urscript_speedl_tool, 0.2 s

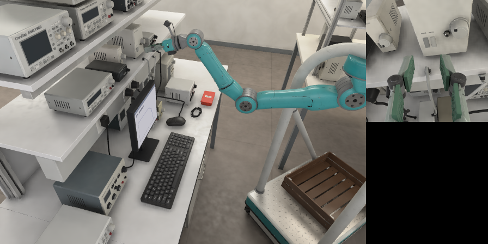R -151 516 1181, -93 31 20, 27 18 95, 36. Camera 1842, 2 64 77, 100 -2 0

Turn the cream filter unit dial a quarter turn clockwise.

speedl(in_tool([-0.012, -0.071, 0.009, -0.17, -0.01, -0.66]), a=5)
rq_move(158)
